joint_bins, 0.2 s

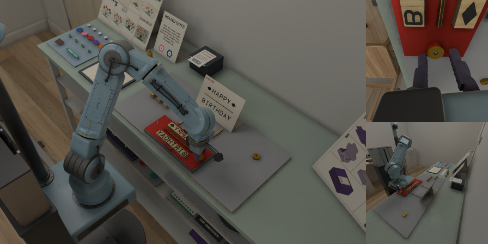R joints -14 29 -70 118 16 65 164, 373 -254 56, 0 -1 -100, 97 24 0, 33. Torso joints 344. Camera -190 -774 1087, 46 49 -74, 73 -68 0

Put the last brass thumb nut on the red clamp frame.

126 125 125 118 118 140 95 118 127
